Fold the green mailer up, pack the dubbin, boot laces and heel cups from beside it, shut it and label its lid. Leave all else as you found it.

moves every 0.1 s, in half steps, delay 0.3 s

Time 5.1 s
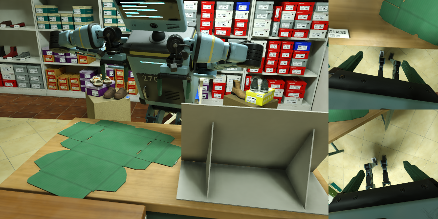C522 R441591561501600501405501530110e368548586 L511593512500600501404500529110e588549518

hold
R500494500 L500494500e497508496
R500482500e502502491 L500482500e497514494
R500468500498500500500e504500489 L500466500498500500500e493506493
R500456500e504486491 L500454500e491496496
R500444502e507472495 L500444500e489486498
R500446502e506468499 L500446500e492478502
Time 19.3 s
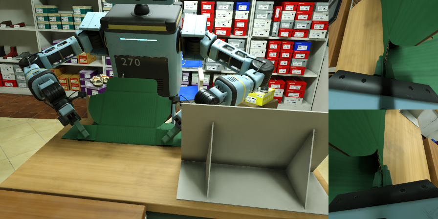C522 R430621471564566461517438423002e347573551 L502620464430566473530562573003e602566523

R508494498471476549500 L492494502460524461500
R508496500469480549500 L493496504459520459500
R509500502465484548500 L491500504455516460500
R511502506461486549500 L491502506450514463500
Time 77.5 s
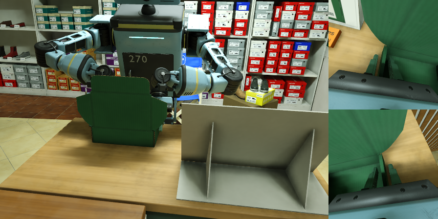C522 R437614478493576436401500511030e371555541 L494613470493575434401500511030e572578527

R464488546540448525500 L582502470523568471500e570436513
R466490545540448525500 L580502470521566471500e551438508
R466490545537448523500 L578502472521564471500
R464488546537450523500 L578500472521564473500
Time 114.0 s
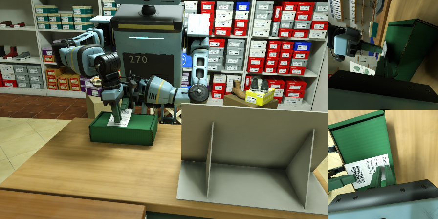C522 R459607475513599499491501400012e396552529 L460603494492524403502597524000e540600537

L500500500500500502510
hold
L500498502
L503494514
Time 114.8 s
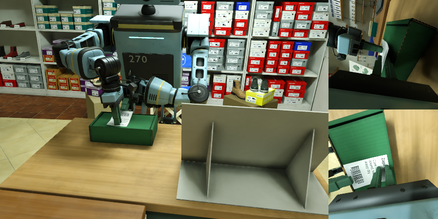C522 R459609475513599499491500400011e397553529 L460604497492524403502597524010e540601538

R506500562 L575466497518500497500
R505514546 L588460493520500498500e573482486
R503524516 L590460492520500498500e573478486
R500518500 L590462490522500496500e571476490
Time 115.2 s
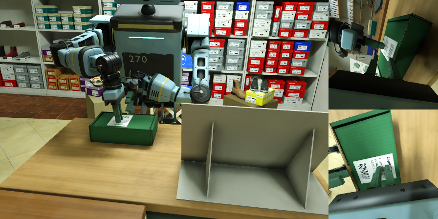C522 R460608481513599499491500400012e394553530 L466600501492529405502596529036e543601538

R500514500 L584464490520500496500
R500504500 L551478492512498498500
R501494506 L516494497
R505492538 L500498498
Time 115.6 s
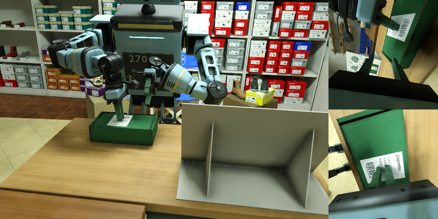C522 R460609485513599498491499400012e391555531 L486591500492544411504590544050e559596536

R506498564
R503514548e478504511
R501522516
R502518502
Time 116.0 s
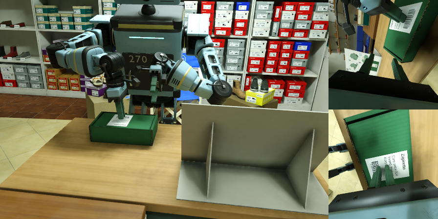C522 R461608490513599499491500400012e389555532 L490589499493547412504588547050e564595536

R500516502
R500504502
R498488502
R488450502
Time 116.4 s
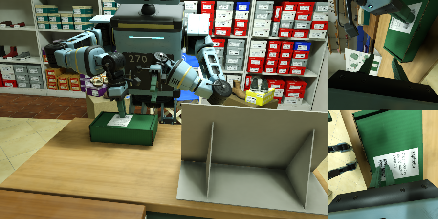C522 R461609494513599498491499400012e386555533 L490589500493547412504588547050e564594536

R472416503500500498538
R443424509
R415450513
R400464511e427478543
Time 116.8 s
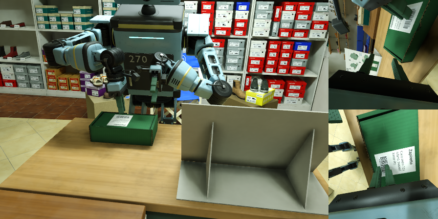C522 R459602494513599499491500400012e385553533 L490589499493547412504588547050e564595536

R396470512e428480549
R396474512e433486554
R404474511e443488552
R440484508
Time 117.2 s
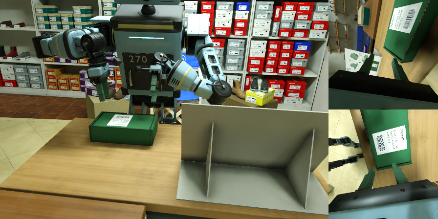C522 R440591497514599498491500400050e372547539 L490589499493547412504588547050e564595536

hold
hold
hold
hold
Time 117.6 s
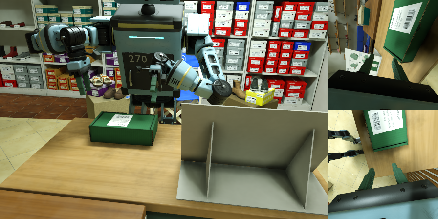C522 R423586498514599499491500400050e359544550 L490589499493547412504588547050e564594536

hold
L547486468
L593472435
R502500500 L611466423
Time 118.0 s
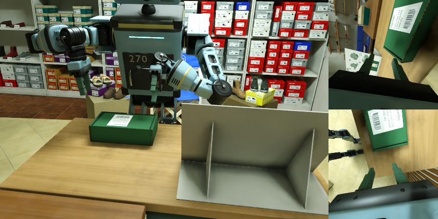C522 R424586498514599499491500400050e360544549 L490589499493547412504588547050e564594536

L600468429
L559478458
L520492486
hold
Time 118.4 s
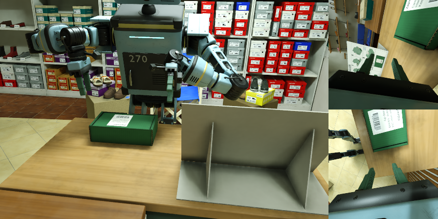C522 R424586498514599499491500400050e359544549 L509583486493547412504588547050e581588539

hold
hold
hold
hold
L500502502
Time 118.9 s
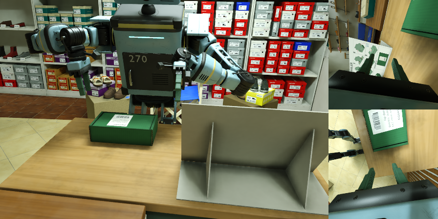C522 R424587498514599499491500400050e359544549 L514582483493547412504588547050e590584542

hold
hold
hold
hold
hold
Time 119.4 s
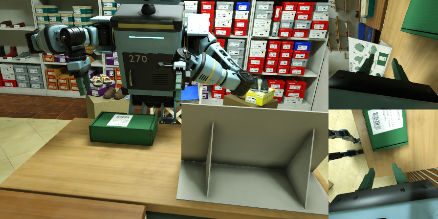C522 R424586498514599499491500400050e359544549 L514582483493547412504588547050e590584542

hold
hold
hold
hold
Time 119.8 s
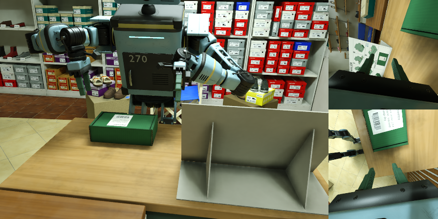C522 R424586498514599499491500400050e359544549 L514582483493547412504588547050e590584542

hold
hold
hold
hold
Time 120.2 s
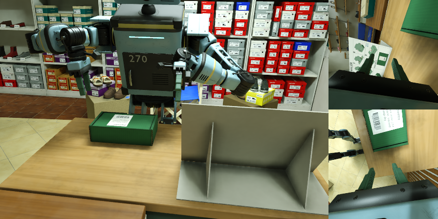C522 R424586498514599499491500400050e359544549 L514582483493547412504588547050e590584542

done
